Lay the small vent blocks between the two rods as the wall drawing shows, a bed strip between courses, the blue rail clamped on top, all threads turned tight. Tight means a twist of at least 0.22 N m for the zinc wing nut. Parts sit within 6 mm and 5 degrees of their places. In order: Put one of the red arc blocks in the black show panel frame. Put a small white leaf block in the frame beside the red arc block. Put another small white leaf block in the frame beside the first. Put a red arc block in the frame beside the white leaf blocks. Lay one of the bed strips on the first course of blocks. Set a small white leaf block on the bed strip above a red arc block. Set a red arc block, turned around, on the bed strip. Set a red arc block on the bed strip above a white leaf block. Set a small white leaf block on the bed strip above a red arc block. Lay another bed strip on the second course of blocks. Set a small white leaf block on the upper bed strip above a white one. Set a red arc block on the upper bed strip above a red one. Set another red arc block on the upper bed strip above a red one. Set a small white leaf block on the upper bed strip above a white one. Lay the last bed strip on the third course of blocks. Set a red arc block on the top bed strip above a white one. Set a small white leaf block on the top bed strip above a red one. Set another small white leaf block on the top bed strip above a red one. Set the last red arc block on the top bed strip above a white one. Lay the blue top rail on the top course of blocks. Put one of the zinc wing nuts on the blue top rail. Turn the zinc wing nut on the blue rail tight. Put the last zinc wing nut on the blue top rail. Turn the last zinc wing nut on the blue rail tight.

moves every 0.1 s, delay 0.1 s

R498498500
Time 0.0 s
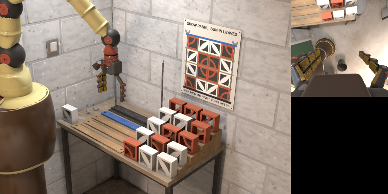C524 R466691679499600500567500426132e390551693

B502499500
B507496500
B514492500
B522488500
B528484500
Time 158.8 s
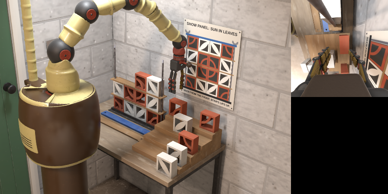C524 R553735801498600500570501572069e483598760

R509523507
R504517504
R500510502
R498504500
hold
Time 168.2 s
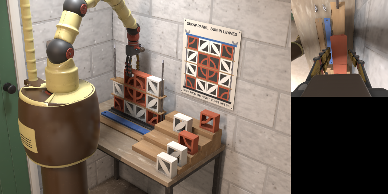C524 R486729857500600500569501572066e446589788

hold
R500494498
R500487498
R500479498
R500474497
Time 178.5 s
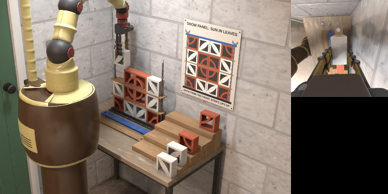C524 R469700873500600500569500572048e433578788

R501496497
R501496496
hold
hold
hold
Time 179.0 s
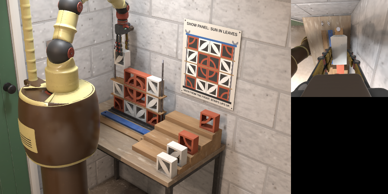C524 R470700872500600500569500572048e433578787

R497497501
R495498503
R494500504500500501500
R495502503
R497504501
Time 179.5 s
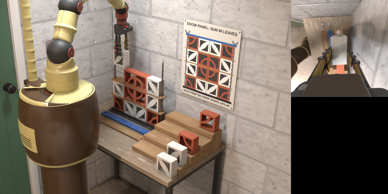C524 R468701874500600500569501572048e433579789

R499506499
R500507498
R500509497
R500510498
R500512498
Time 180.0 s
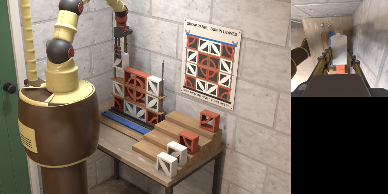C524 R467707875499600500569501572048e434582791

R500512499
R499512498
R500511498
R500511498
R500512498
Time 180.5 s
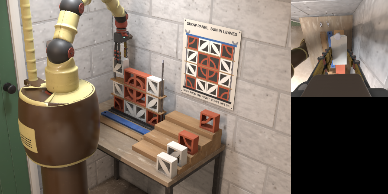C524 R467716875500600500569501572048e435586794

R499512498
R499512498
R500512498
R500511499
R500510498
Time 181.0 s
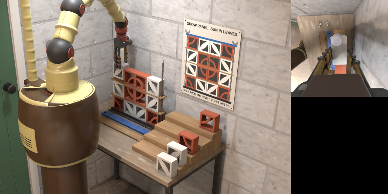C524 R467725875500600500569501572048e436591796

R500507498
R500504498
hold
hold
R500500498500500500517
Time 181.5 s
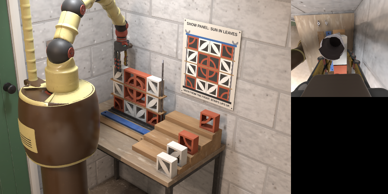C524 R467728875500600500569500572048e436593797

hold
hold
hold
hold
hold
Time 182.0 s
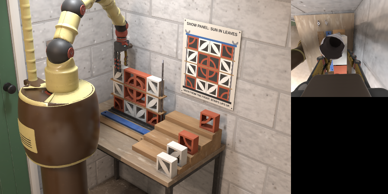C524 R467729875499600500569501572058e436594798

R499498498
hold
R499497498
R500491498
R500484498
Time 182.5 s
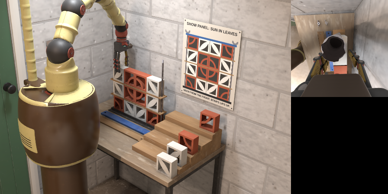C524 R467729875500600500569500572066e436593797

R500477498
R499474495
R495475486
R491480475
R487488462
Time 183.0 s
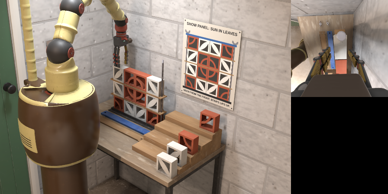C524 R466718871500600500569500572066e434583791

R485495454
R487506454
R490516459
R494529464499500500500
R498538468
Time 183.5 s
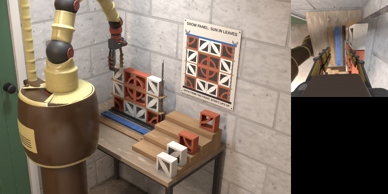C524 R459721850500600501569500572066e431576782

R500543471
R501544473
R502544473
R502544474
R503545475
